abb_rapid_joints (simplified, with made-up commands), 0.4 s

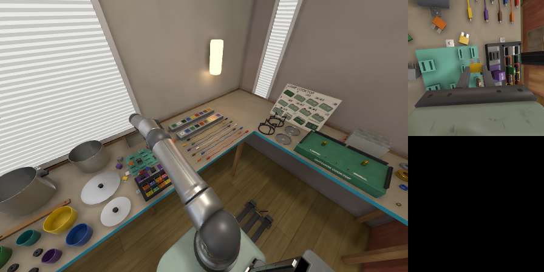R joints 3 74 4 37 -21 93 92, 676 -82 90, -40 -28 -87, -92 5 40, 27. Torso joints 536. Base. Camera -5 97 773, 56 -47 -68, -65 -76 0
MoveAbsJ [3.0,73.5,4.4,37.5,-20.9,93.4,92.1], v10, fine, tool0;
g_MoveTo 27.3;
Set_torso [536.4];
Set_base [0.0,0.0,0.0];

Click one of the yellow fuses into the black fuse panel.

MoveAbsJ [4.5,70.0,16.6,49.3,-20.4,103.9,64.5], v300, fine, tool0;
g_MoveTo 0.5;
